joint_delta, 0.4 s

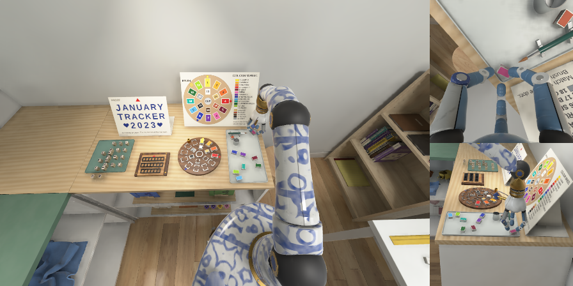R joints -22 58 -7 64 7 59 -37, 624 189 45, -1 -1 -100, 61 79 -1, 30, tips 0 -23 147, 20 11 146, -20 12 147. Torso joints 532. Base. Camera 7 179 745, 52 22 -82, 39 -92 0

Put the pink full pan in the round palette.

R501505499500499490499499t500500500i499500500m501499499 B500500500
